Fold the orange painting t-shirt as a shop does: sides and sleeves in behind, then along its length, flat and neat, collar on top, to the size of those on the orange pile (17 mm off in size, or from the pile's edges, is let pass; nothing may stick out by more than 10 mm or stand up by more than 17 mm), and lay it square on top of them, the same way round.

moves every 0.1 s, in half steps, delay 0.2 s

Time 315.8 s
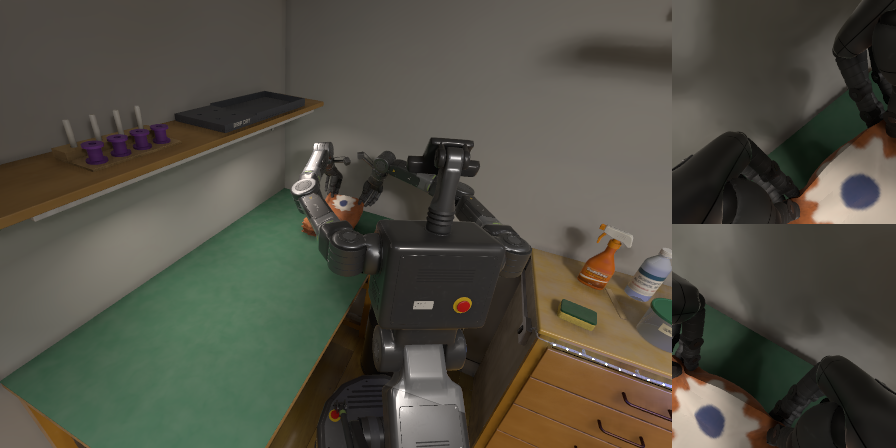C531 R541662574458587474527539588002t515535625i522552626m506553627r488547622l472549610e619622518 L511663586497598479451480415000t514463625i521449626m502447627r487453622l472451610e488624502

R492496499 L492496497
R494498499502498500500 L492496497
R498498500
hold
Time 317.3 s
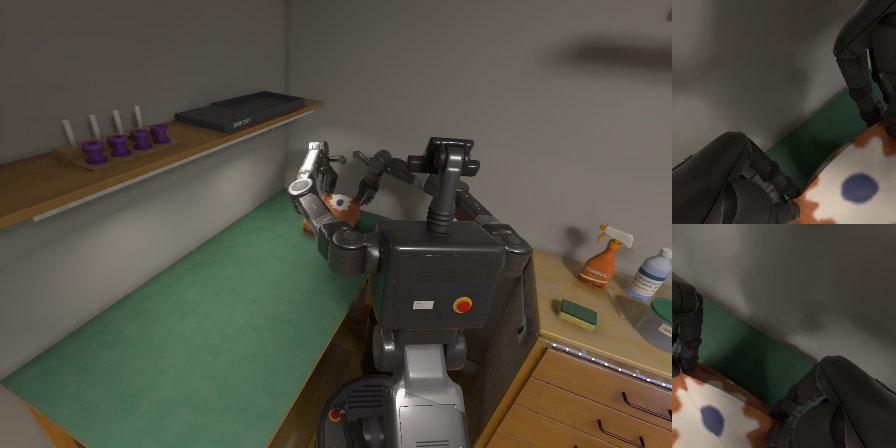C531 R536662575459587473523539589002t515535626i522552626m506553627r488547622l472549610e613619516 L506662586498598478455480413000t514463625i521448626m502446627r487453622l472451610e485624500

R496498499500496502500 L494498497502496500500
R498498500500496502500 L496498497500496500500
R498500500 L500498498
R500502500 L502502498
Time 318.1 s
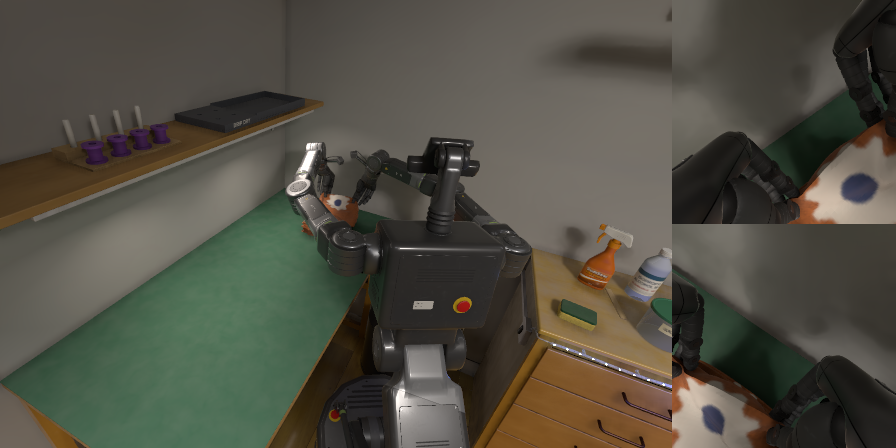C531 R534663576460587471520539590002t515535626i522552626m506553627r488547622l472549610e610619516 L504663586499598479458480412000t514463625i521449626m502446627r487453622l472451610e484625500

R502512500 L502510498
R502510498 L502508498
R505508497 L502506498
L502502498
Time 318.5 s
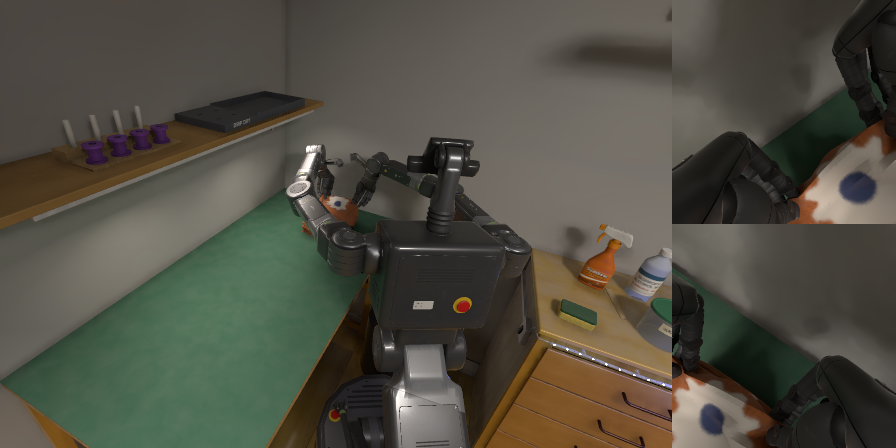C531 R534666576460587471520539590002t515535626i522552626m506553627r488547622l472549610e609621516 L504666586499598479458480412000t514463625i521448626m502446627r487453622l472451610e484626500

R502500498
hold
hold
Rt505544476 L502498498t506457477i497525487r500499500
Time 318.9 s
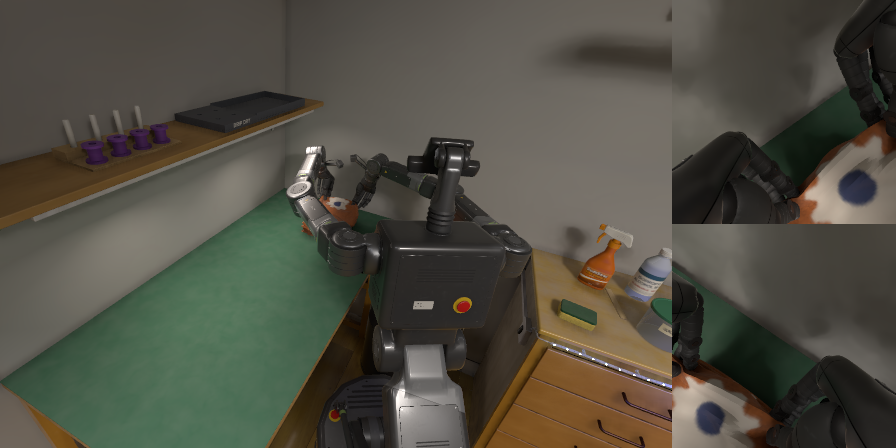C531 R534667576460587471520539590002t515535626i522552626m506553627r488547622l472549610e609621516 L504667586499598479458480412000t514463625i521448626m502446627r487453622l472451610e485626500

R504498499t503532485i498485493m499492494r499506500l499506501 Lt504469486i498515493m502507495r500494501l499495500
R504498501t501507496i499503498m498507497r499516501l498513501 L504498501t502495497i500496499m501493499r499487501l499484501
R504498503t500488499i499516500m498514499r499523500l499525500 L504498501t501514500i501485500m501485499r500476501l500476500
R504498503t500484500i499517499m499517499r500517499l501519499 L504496503t502518500i503482499m501487499r500484500l501483500
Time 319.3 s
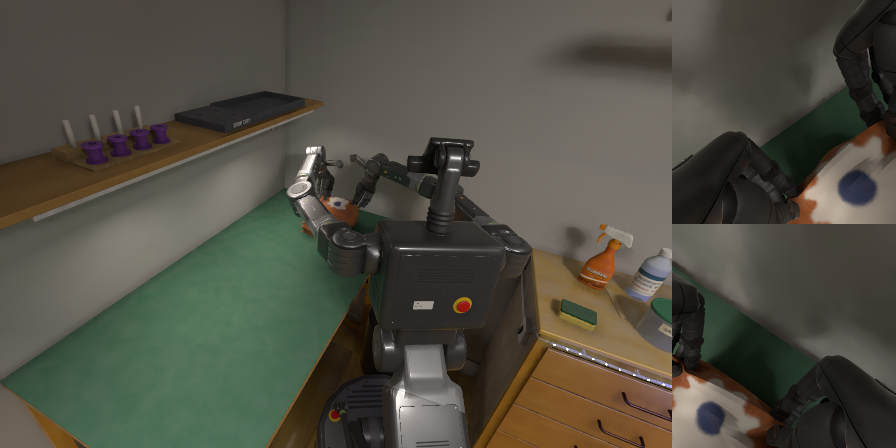C531 R534667576460587471520539590002t515536625i522553626m506553627r487548622l472550610e609621516 L504667587499598478458480412001t514462625i520447626m503446627r487452622l472450610e485626500

R506498503t500483500i500517499m499514500r501510499l502510499 L504496503t500519500i501483499m501488499r501492499l501493499
Rt500493500i500507499m500506500l501503499 L506496501t500508500i500493500m500495500r501496499l501496499
R504496501t500499500i500501500 L506496501t500501500i500499500m500498500
R504494503i500498500m500499500 L504494501t500498500
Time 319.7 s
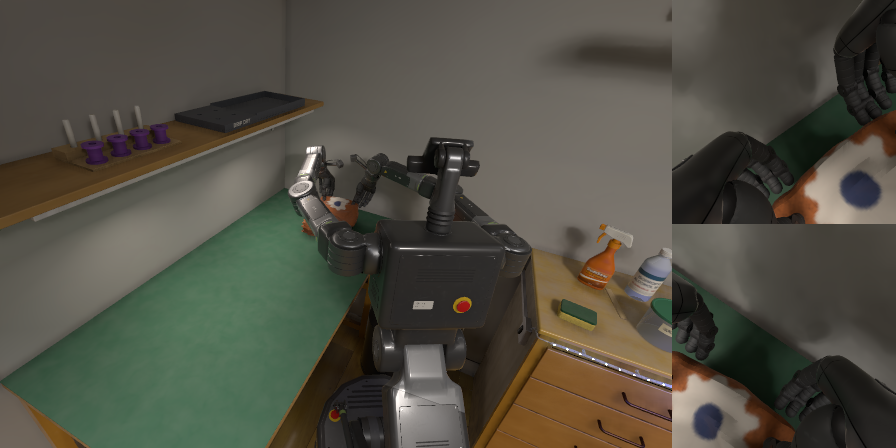C531 R535667577460587471520539590033t515523624i521571626m504571625r487570622l472573610e609621516 L504667588499598478458480412033t515477624i521429625m504431625r487431622l472429610e486626501

R504492503 L504492501
R504492501 L504492501i500501500
R504492501 L504490501
R504488501 L504488501
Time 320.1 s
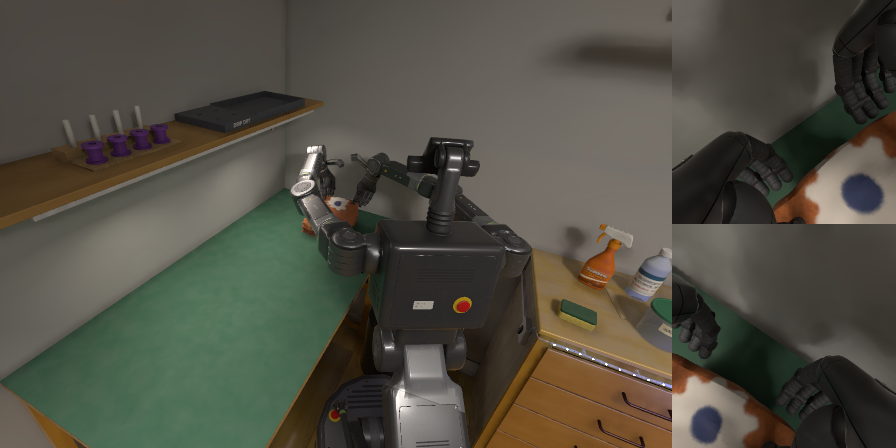C531 R535666578460587471520539590035t515522624i521572625m504572625r488572622l472574609e608621516 L504667588499598478458480412035t515478624i521428625m504428625r488428622l472426609e488625502

R504484499 L504484501
R506480497 L502482498
R511476493 L501478496
R513470492 L499472496
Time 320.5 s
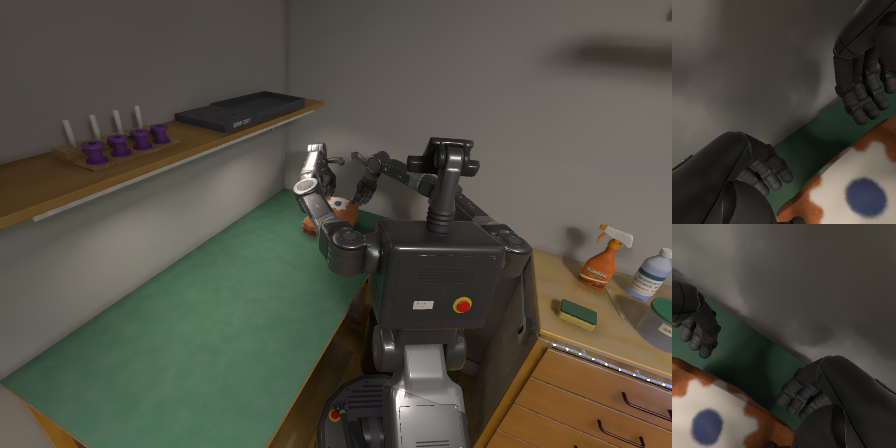C531 R535664579460587471520539590035t515522624i521572625m504572625r488572622l472574609e608619515 L505664589499598479458480412035t515478624i521429625m504428625r488428622l472426609e491623503

R514468490 L499470496
R516470490502500498500 L499472496
R516476488503498496500 L499478494
R514482486505496495500 L499480492502502500500
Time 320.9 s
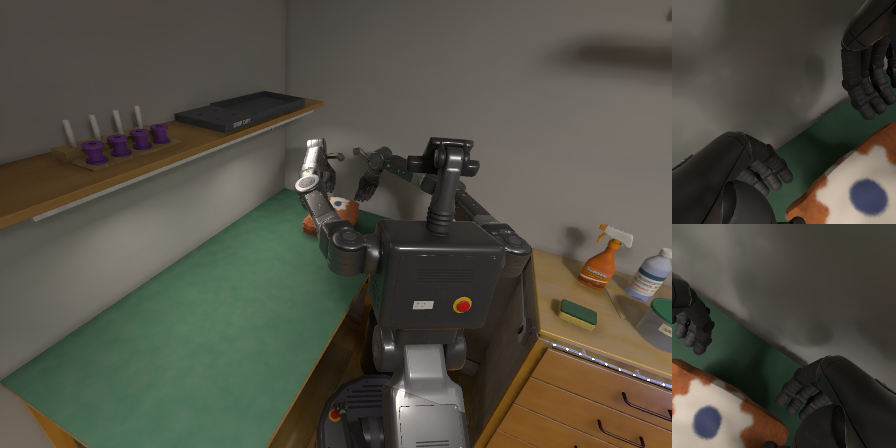C531 R537659578460587471520539590035t515522624i521572625m504572625r488572622l472574609e612617516 L504659589499598479458480412035t515478624i521429625m504428625r488428622l472426609e492620503

R510486483509496495500 L498484488504502499500
R509486479511494493500 L496486485506504497500
R509486477511494491500 L493488481506504497500
R506488471511494491500 L493486477506504497500
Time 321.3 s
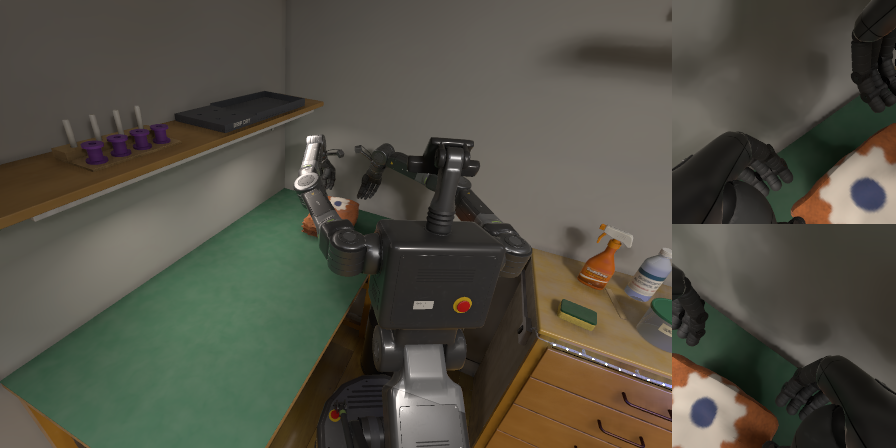C531 R540656575464590475519534592035t515522624i521572625m504572625r488572622l472574609e617614517 L503656588499598480457482412035t515478624i521429625m504428625r488428622l472426609e487621501

R502490468511494491500 L491486475505504497500
R499490464511494491500 L490488470505504497500e459506476
R497488461511494491500 L490488468505504497500
R496490457511494491500 L487490464506504497500
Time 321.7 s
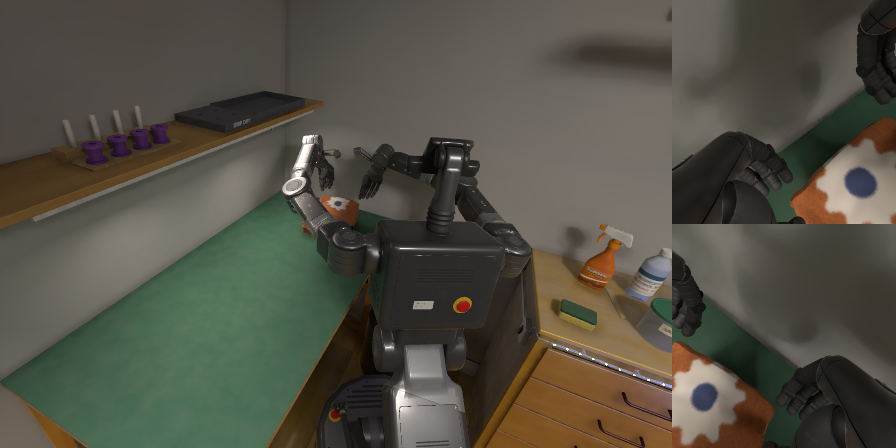C531 R540654570471594481517525595035t515522624i521572625m504572625r488572622l472574609e621612517 L501654584501599484454487412035t515478624i521429625m504428625r488428622l472426609e478623496

R495492453509494491500 L487490462506504497500
R491492452509494491500 L486492460505504497500
R489492452511494491500 L486492458505504497500
R487494448511494491500 L486492456505504497500
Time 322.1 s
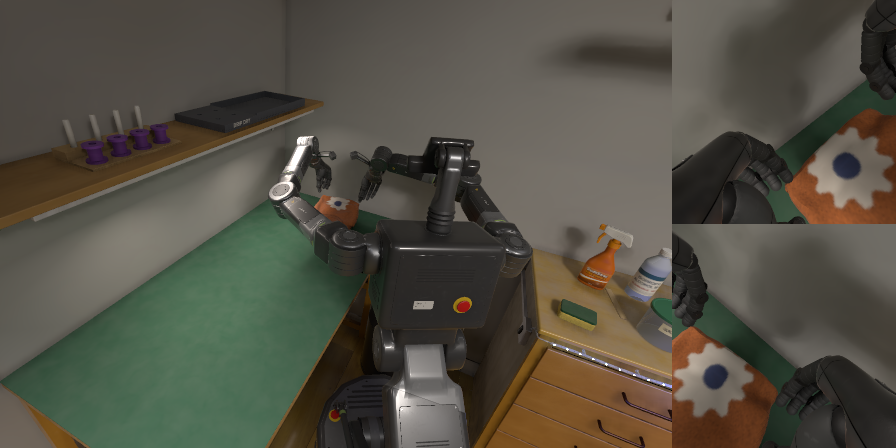C531 R539652561477596487515517597035t515522624i521572625m504572625r488572622l472574609e622609517 L498652578503599489451492413035t515478624i521429625m504428625r488428622l472426609e468625490

R485494447509494491500 L486494454505504497500
R485494449509494493500 L486494454504504499500
R485496449509494493500 L484496455504504499500
R485498451509496493500 L486494458
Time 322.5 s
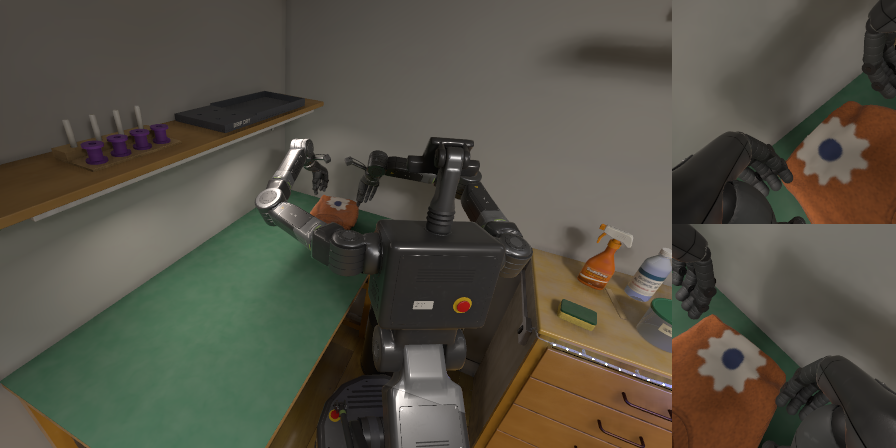C531 R536651552484598494511508599035t515522624i521572625m504572625r488572622l472574609e620605516 L495652569505600492448496414035t515478624i521429625m504428625r488428622l472426609e460628481

R484496455507496493500 L487496460503502496500
R486496460505496495500 L491496462503502496500
R489498466505496497500 L493498467502502498500
R493498477 L497496479502502500500
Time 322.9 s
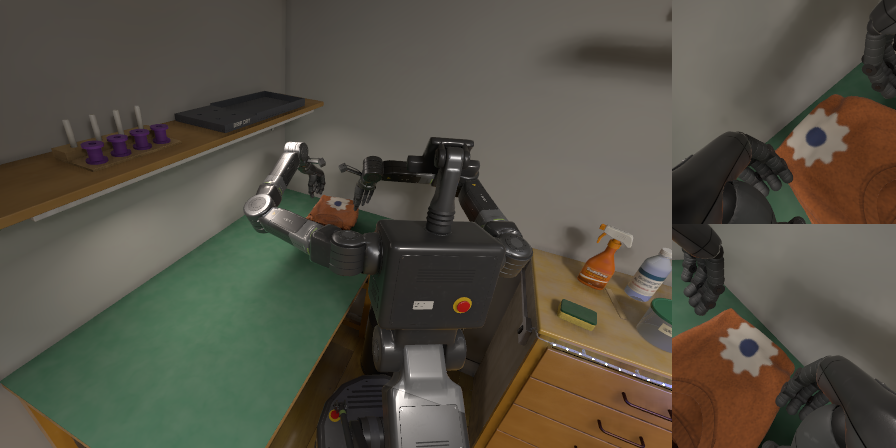C531 R533651543489599499508502600035t515522624i521572625m504572625r488572622l472574609e616603514 L492651561506600495447499415035t515478624i521429625m504428625r488428622l472426609e454630474

hold
L502498498
R504498501500500500500
hold
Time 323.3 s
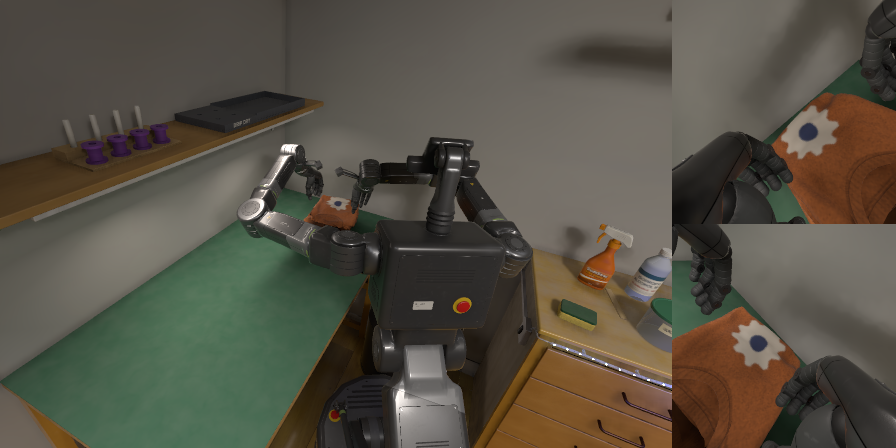C531 R531651539490599500507500600035t515522624i521572625m504572625r488572622l472574609e615602514 L491651557506600496446500416035t515478624i521429625m504428625r488428622l472426609e452631472

hold
R499498492504500499500t500497500i500503500m500503500r500504500l501504500 L499496490502500498500t500503500i500497500m500497500r500497500l500497500e490496484
R498498488508502499500t500496500i500505500m500505500r500505500l501505500 L498496484507500495500
R496498483512502500500i500504500 L497498477509502493500
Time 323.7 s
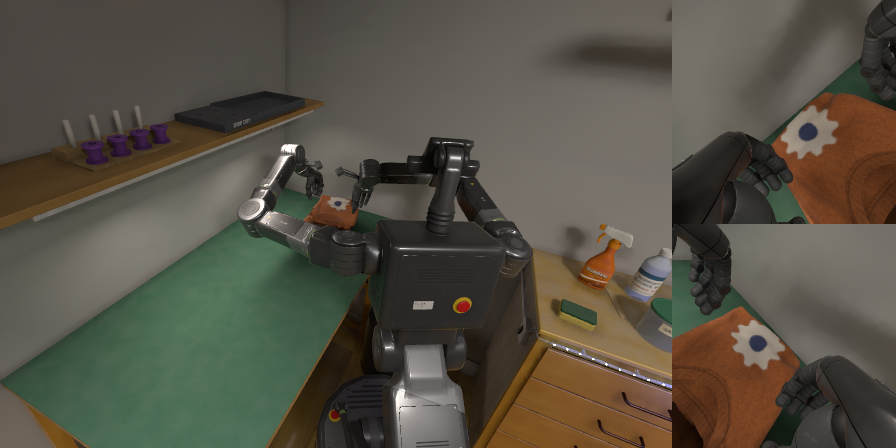C531 R531651539490599501507500600035t515522624i521572625m504572625r488572622l472574609e614602514 L491651557507600496446500416035t515478624i521429625m504428625r488428622l472426609e451630471

R497498481512502498500l500502500 L497500475511502493500
R497502481514502498500t500499500 L499502476511502493500
R497502481516502498500 L499500476513502492500
R497504481516502498500e480502495 L499504476514502490500
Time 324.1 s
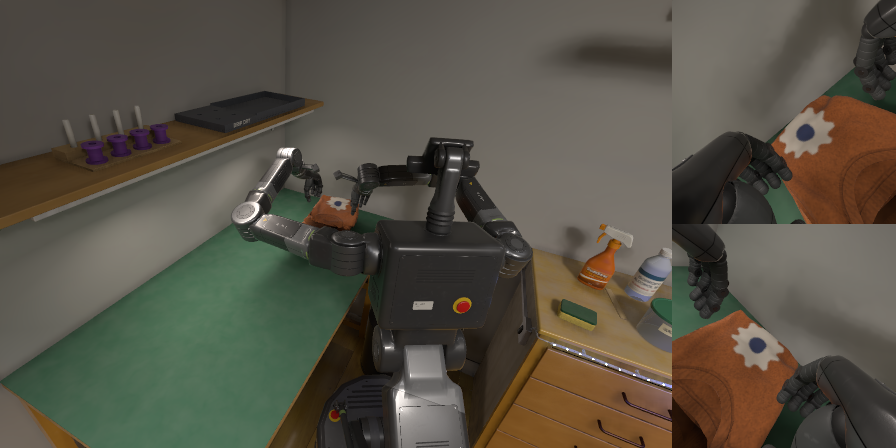C531 R530652537491599509508492599043t515518624i521576625m504576625r488577622l473579609e612601513 L490651554511599502445508417040t515481624i521426625m504425625r488425622l472423609e447632463

R496506483516502498500e480510497 L497504477514500490500
R496508485517504496500e476520499 L499508478514502490500
R496510485519504497500e474516496 L499508480516502490500
R496514485519502497500e472520496 L501512480516502490500
